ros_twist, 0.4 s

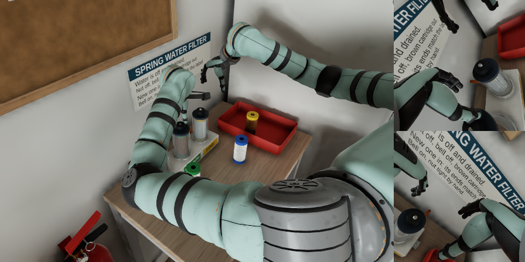R 608 -45 233, 0 0 -100, 98 21 0, 76, tips 12 -5 104, 18 83 105, 4 83 105. L 593 90 168, -1 0 -100, -91 42 1, 52, tips 21 -3 105, 18 -68 105, 3 -68 105. Base. Camera -13 420 670, 65 -41 -64, -55 -84 -1

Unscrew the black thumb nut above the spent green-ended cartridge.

right_twist: {linear: {x: 0.000, y: 0.002, z: 0.000}, angular: {x: 0.00, y: 0.00, z: 0.00}}
right_gripper: {position: 0.076}
right_thumb: {thumb_x: 0.000, thumb_y: 0.000, thumb_z: 0.000}
right_index: {index_x: 0.000, index_y: 0.000, index_z: 0.000}
right_middle: {middle_x: 0.000, middle_y: 0.000, middle_z: 0.000}
left_twist: {linear: {x: -0.021, y: 0.059, z: -0.001}, angular: {x: 0.00, y: 0.00, z: -0.23}}
left_gripper: {position: 0.042}
left_thumb: {thumb_x: -0.008, thumb_y: -0.011, thumb_z: -0.001}
left_index: {index_x: 0.000, index_y: 0.000, index_z: 0.000}
left_middle: {middle_x: 0.000, middle_y: 0.000, middle_z: 0.000}
cmd_vel: {linear: {x: 0.000, y: -0.001}, angular: {z: -0.002}}
